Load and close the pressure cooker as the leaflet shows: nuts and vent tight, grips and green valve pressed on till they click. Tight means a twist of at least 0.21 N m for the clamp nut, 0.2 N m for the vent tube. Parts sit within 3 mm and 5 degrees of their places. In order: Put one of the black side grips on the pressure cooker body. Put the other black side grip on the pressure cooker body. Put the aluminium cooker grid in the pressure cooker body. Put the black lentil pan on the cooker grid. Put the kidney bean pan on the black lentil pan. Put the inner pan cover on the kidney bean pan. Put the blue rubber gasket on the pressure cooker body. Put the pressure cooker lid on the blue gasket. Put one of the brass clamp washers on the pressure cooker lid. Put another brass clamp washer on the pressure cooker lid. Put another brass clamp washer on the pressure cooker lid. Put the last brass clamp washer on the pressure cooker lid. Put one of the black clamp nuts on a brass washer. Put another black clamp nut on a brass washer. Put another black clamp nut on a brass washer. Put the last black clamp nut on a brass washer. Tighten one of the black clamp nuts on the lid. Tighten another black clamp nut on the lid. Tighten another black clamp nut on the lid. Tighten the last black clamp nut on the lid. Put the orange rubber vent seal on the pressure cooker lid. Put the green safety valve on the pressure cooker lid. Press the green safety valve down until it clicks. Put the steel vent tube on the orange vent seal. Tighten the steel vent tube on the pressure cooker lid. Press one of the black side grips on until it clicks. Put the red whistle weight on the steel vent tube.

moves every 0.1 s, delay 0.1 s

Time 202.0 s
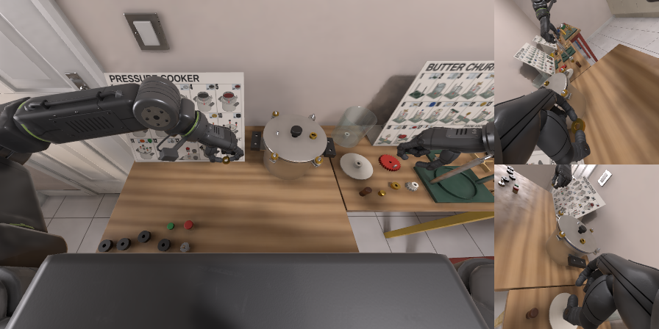C559 R602585301500600500424500565008t515525591i514554592m505536562r492533555l482533550e630543214 L492591309499600499401499486009t515475590i515446591m505462552r492465547l482464543e397551291 E500558

L549491533501490499500
L549492534501490500500
L548494534501490500500
L548495535501490500500
L548496535501490499500
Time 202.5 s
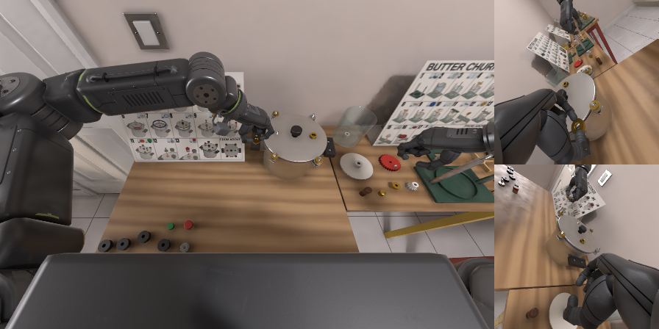C559 R602585301500600500424500565008t515525591i514554592m505536562r492533555l482533550e629543214 L512587322499600499404499473009t515475590i515446591m505462552r492465547l482464543e416548304 E500558

L548497535501491499500
L547497535501491499500e552495514
L547498536501492499500
L547499536502492500500
L547500536502493500500
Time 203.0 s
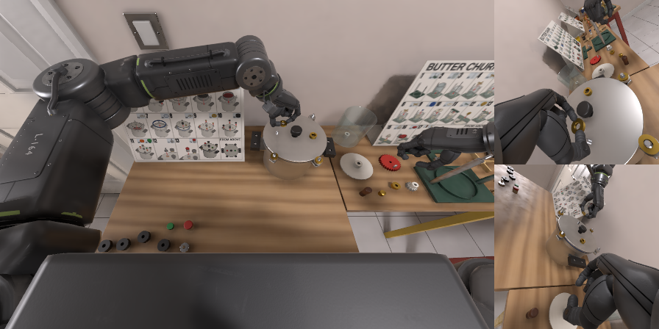C559 R602585301500600500424500565008t515525591i514554592m505536562r492533555l482533550e629543214 L531586336500600498408499462009t515475590i515446591m505462552r492465547l482464543e437546311 E500558

L547502536502493500500
L547504536501493499500t502489495r499499499
L544508534501494499500
L539513530502495499500
L531518524
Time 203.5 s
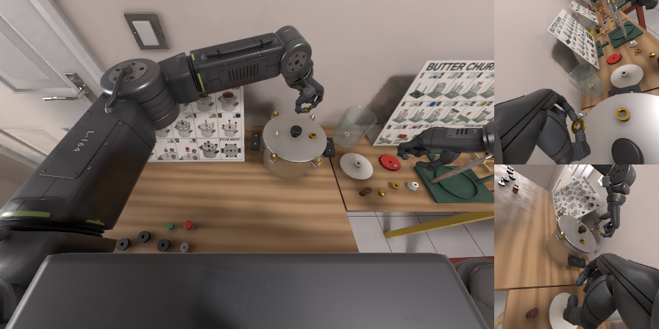C559 R602585301500600500424500565008t515525591i514554592m505536562r492533555l482533550e629543214 L550587350500600498412499453009t515475590i515446591m505462552r491464547l482464543e461547311 E500558

L523522518
L514521511
hold
hold
hold
